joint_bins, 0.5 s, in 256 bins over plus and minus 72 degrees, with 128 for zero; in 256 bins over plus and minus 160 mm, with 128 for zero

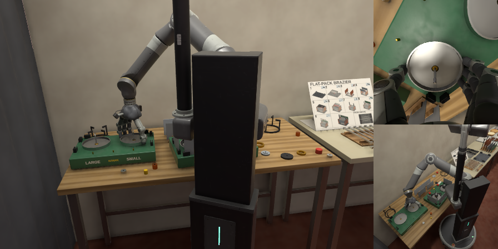R joints -50 55 34 96 -56 49 25, 208 558 91, 0 1 -100, 38 93 1, 134, tips 0 -81 176, 30 70 178, 0 76 178, -30 69 178. Torso joints 908. Base. Camera -921 -193 656, 87 35 -36, 36 -93 -3

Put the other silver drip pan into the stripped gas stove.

128 128 128 128 128 128 128 235 128 110 126 128 138 127 128 137 127 128 139 127 128 128 128 128
